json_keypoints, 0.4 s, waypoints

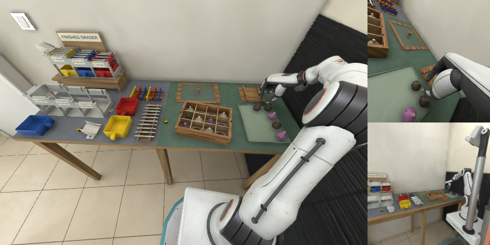R 695 -203 91, 7 5 -100, 76 64 8, 4, tips 21 48 177, 22 85 178, 9 62 105, -14 57 94, -30 56 85. Base. Camera 17 167 614, 63 10 -77, 16 -99 0
{"arm": {"points": [687.6, -209.1, 210.6, 686.2, -210.8, 90.0, 704.8, -195.3, 92.0], "thumb": [20.9, 47.7, 176.7], "index": [22.4, 84.7, 177.8], "middle": [9.1, 61.8, 105.1], "ring": [-14.0, 57.3, 93.8], "little": [-30.0, 55.7, 84.6]}, "base": [0.0, 0.0, 0.000]}

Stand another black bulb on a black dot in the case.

{"arm": {"points": [681.6, -193.9, 189.1, 680.1, -194.9, 68.5, 698.5, -179.6, 70.5], "thumb": [21.1, 47.0, 176.7], "index": [22.3, 84.7, 177.7], "middle": [9.0, 61.1, 104.5], "ring": [-14.0, 57.3, 92.9], "little": [-30.2, 55.7, 84.1]}, "base": [0.2, 0.1, 0.000]}
